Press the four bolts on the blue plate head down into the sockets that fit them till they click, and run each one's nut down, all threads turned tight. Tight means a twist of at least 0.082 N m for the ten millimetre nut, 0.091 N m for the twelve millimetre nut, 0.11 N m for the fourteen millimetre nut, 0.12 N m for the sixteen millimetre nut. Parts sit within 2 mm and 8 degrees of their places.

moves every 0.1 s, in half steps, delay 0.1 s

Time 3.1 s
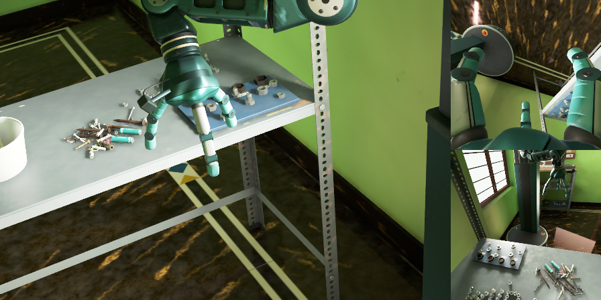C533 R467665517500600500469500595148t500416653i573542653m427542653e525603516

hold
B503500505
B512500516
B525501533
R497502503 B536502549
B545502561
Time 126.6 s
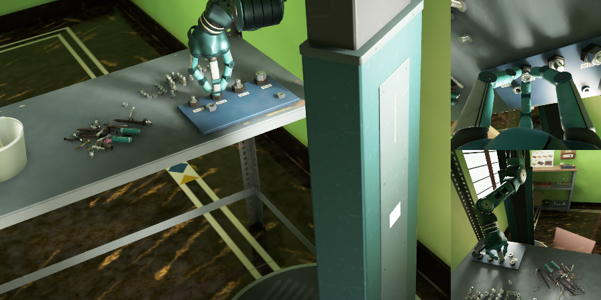C533 R468706643500600500593500464020t500481652i516509652m485509651e497629575

Ri502501500
Ri502501500
R502500501500482500500t500499500i502501500m498501500
R502500501500446500500t500499500i502501501m498501501
R499500502500412500500
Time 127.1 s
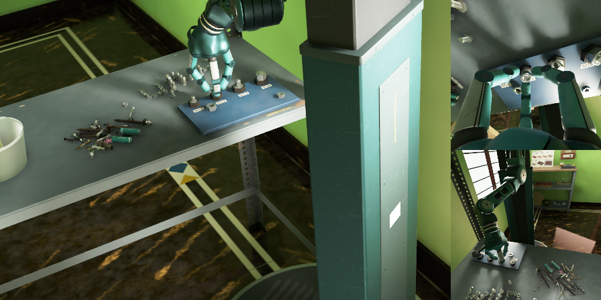C533 R468706643500600500596500472027t500478652i519511652m482511651e497629578

R499500502500394500500
R499500502500386500500
R500498500500384500500
R498498499498384499500
R500498500498384499500
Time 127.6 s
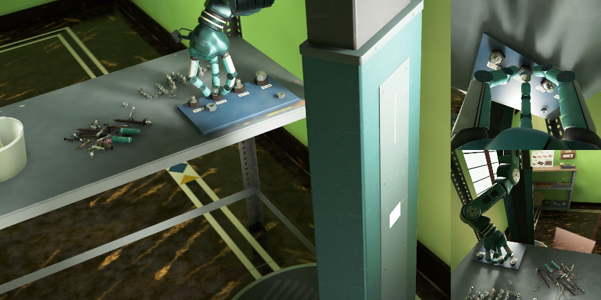C533 R468706644500600501577499563029t500477652i520511653m480511652e493624595

R499498502498384499500
R498500499500384500500
R498500499500386500500
R498500499500386500500
R498498501500384500500
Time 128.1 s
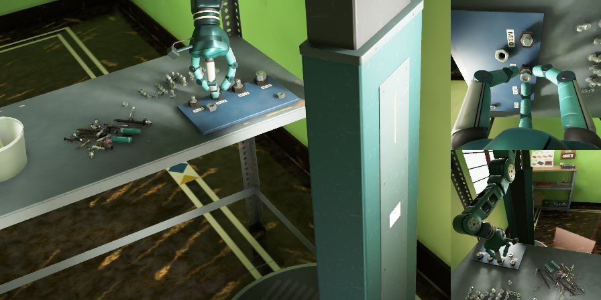C533 R468706644500600501485499599029t500477652i520511653m480511652e485619605

R498500499500384500500
R501500498501384498500
R501500498501384498500
R500500500501384498500
R500500500500384500500
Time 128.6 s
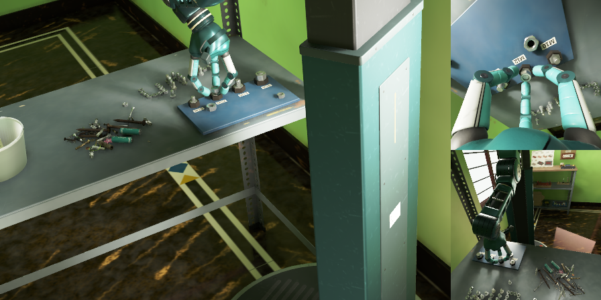C533 R468706644499600500407499536029t500477652i520511653m480511652e482622596

R500500500500384500500
R501500498500384500500
R501500498502384501500
R501500498502384501500
R501500498502384501500
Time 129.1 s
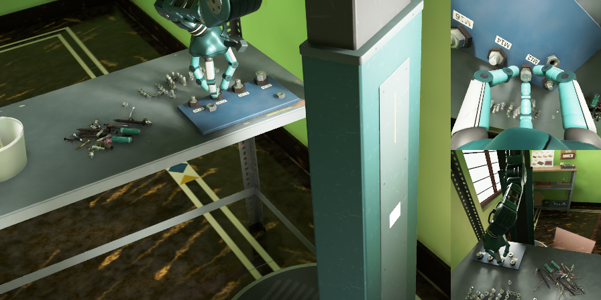C533 R468706644499600499422499438029t500477652i520511653m480511652e490628579

R501500498500386500500
R501500498500392500500t500504500i495497500m504498500
R502500501502404501500
R501500502502426501500t500504500m504498500
R502500501502484501500t500504500i495497500m504497500
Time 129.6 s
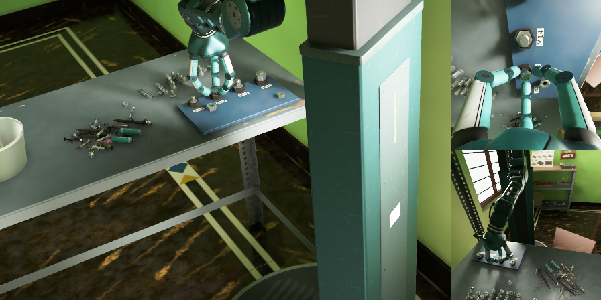C533 R468706643500600500505500400022t500480652i516509653m483510652e498630569

R500500500500544500500t500504500m504498500
R500502500500586500500t500501500i498499499m501499499
R500502500500606500500t500504498i494497496m505497497
R500502500500616500500t500507496i489494493m510494494
R498500501500618500500t500509495i488493493m512493493
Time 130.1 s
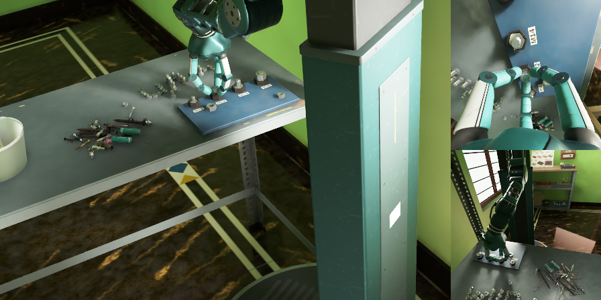C533 R468706643500600500452500412017t500482652i514508652m485509652e493629576

R498500501500616500500i489494494
R499498502500616500500m511494494
R499498502500618500500
R499498502498618499500
R499498502498616499500
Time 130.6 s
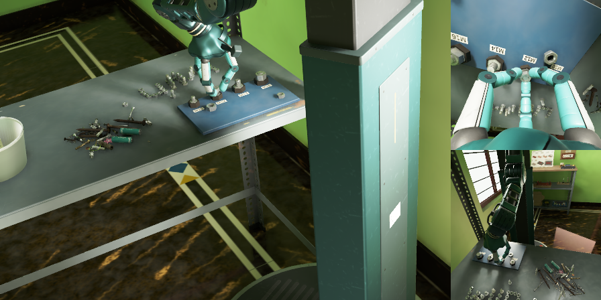C533 R468706643500600501400500498015t500483651i513508652m486508651e483624592

R499498502498616501500
R501498502499616502500
R502498501499618502500
R502498501499618502500
R502498501499616502500
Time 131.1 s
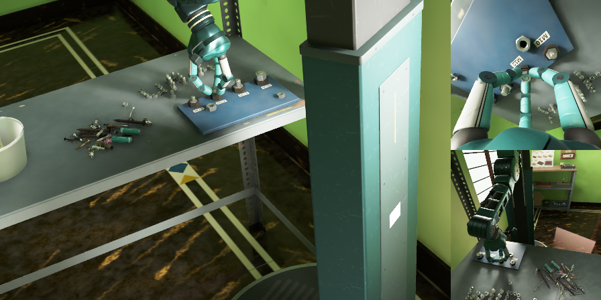C533 R468706644500600501448499585015t500484651i513508652m486508651e483619605

R500498500499616502500
R500498500499618502500
R500498500499618502500
R500500500501618502500
R500500500501618502500
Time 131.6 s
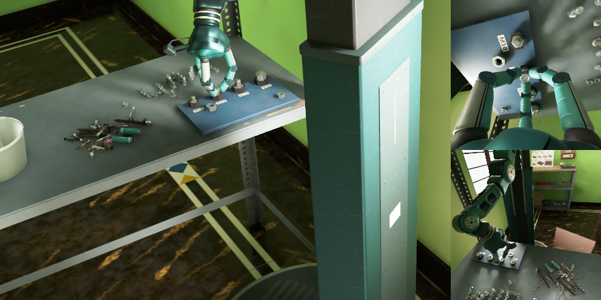C533 R468706644501600500546500589015t500484651i513508652m486508651e491623599

R500498500501618502500
R500498500501618502500
R500498500503618503500t500507497i490494495m509494496
R500498500504612501500t500503499i496497498m504497498
R500498500504604501500t500499500i501500500m499500500
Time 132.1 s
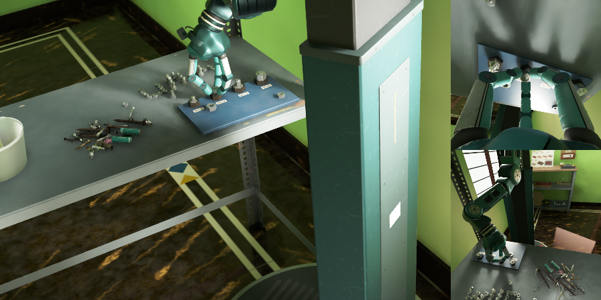C533 R468706644501600499600499505015t500483651i513508652m486508652e496628581

R500498500501544502500
R500500500501464502500t500499500i501501500m498501500
R499500502502410501500t500498500i501501500m498501500
R499500504502390501500t500497500i502501500m497502500
R499500502500386500500
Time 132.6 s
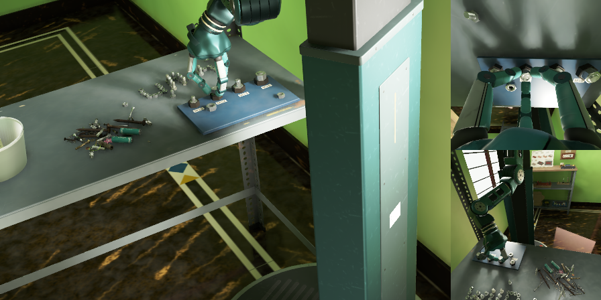C533 R468706643500600500599500515020t500481652i516509652m484509652e496627586

R500498500499384502500i503502500m497502500
R498498499499384502500t500498501
R498498501500384500500m498501501
R498500501501384498500i502501500m498501501
R500500500498386499500t500499500
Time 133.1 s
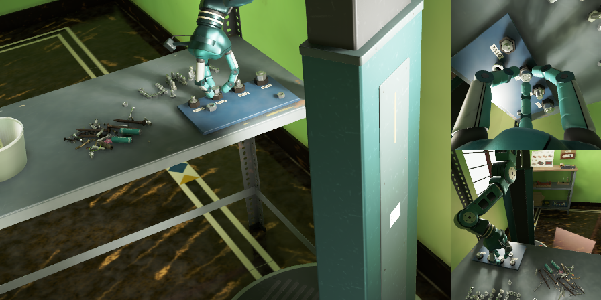C533 R468706644500600501537499593028t500478652i519511652m481511652e489621602

R498500499498384499500
R498498499500384500500
R498498499500384500500
R500500500501384498500
R500500500501384498500
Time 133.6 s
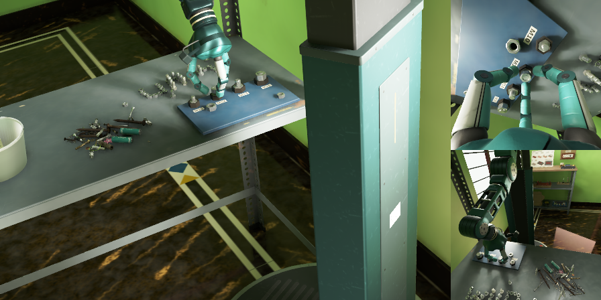C533 R468706644499600500439500579030t500477652i520512652m480511652e481619603

R501500498500386500500
R500500500500384500500
R501500498500384500500
R501500498502384501500
R501500498502384501500t500501500i499500500m501499500
